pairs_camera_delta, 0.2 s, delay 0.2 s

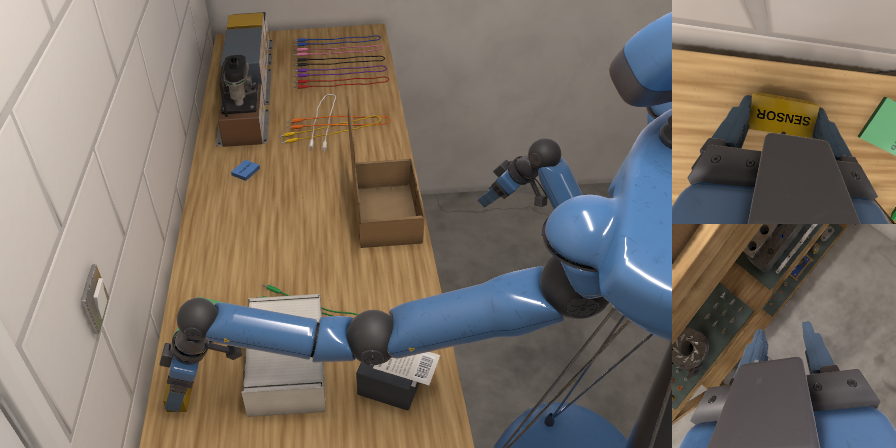R 404 -76 1829, -40 40 83, 62 -54 56, 48. L -320 328 1405, -31 70 64, 3 -67 74, 79. Base. Camera 2056, -5 -74 -67

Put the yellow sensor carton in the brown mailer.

R: position x=+0 y=+0 z=+0 | L: position x=+0 y=-10 z=-10 grip=-2 | base forward=+0 left=+0 turn_left=+0.0
